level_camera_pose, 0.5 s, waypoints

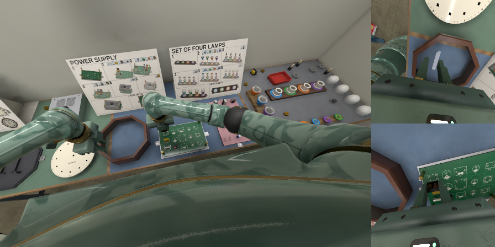R -108 564 258, 0 100 0, 98 0 21, 27. L -358 518 156, -1 100 -1, -21 1 98, 23. Base. Camera 628, 0 89 45, 100 0 0
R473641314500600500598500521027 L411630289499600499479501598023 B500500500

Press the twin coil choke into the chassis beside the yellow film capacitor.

R473646315499600500598501521016 L411629289
